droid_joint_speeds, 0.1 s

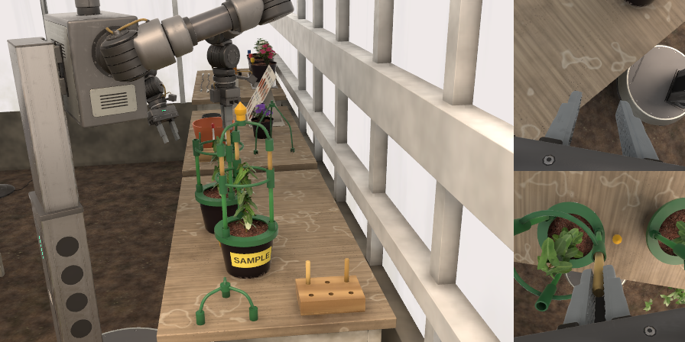R joints 109 16 -108 129 -69 6 22, 391 -118 370, 0 0 -100, -2 -100 0, 11. L joints 83 75 -120 121 -34 -1 51, 369 341 221, 12 -48 -87, -97 -24 0, 40. Torso joints 839. Base. Camera -304 -1605 805, 44 83 -34, 88 -48 -4

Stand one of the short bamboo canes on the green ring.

[-0.03, -0.03, -0.07, -0.02, 0.05, -0.06, 0.04, 1.00, -0.01, 0.00, 0.00, 0.00, 0.01, 0.00, -0.01, 0.64, 0.003, 0.000, 0.000, 0.00]
